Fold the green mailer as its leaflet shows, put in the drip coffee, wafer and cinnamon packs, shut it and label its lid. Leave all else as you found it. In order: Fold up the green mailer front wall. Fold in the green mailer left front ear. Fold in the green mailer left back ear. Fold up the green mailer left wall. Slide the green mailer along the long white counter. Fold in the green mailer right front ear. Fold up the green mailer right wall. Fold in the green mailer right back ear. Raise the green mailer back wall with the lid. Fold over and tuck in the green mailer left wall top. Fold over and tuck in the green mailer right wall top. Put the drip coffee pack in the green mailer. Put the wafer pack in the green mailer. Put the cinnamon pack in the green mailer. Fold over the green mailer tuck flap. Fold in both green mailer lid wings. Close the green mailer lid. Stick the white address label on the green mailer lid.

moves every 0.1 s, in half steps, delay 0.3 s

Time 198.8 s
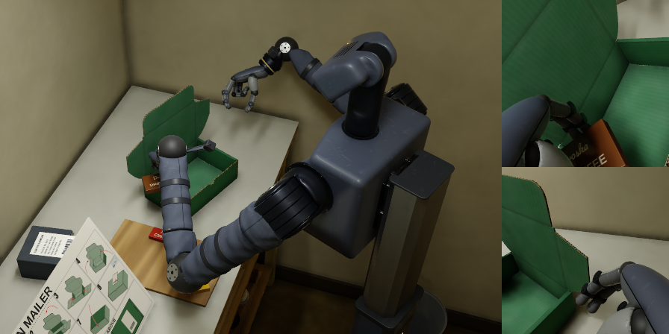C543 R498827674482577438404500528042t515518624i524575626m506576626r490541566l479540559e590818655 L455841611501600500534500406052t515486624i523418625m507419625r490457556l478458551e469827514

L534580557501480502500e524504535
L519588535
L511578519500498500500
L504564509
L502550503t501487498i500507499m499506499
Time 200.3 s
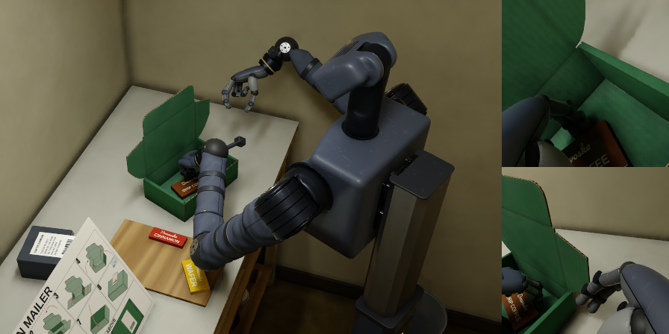C543 R498827674482577438404500528042t515518624i524575626m506576626r490541566l479540559e590819655 L469866634500600500560500420068t516494624i524411625m506411625r490458559l478460553e482831534

Lt499500500r500500502
Lr500500502l501500502
hold
Lr500501501l500500502
Lr500501501
L500494500t500501500i500499500m500498500r500501501
L499464498l501501501
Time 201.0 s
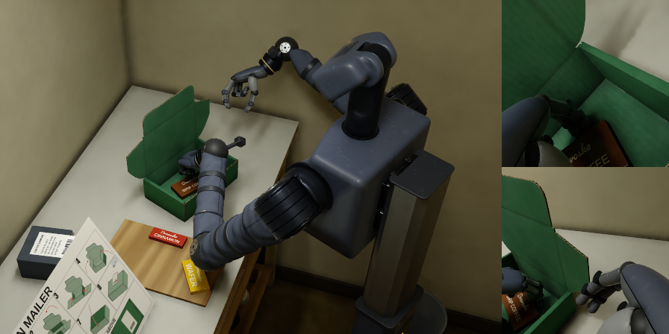C543 R498827674482577438404500528042t515518624i524575626m506576626r490541566l479540559e590819655 L469866634500600500560500420070t515496624i524411625m506411625r490459565l479460558e482831534

L497428492
L493406478500498500500
L484402462500494500500e467480494
L467420441500480500500e460480477
L447448420499464498500e466488461
L435474409499452498500e480500453
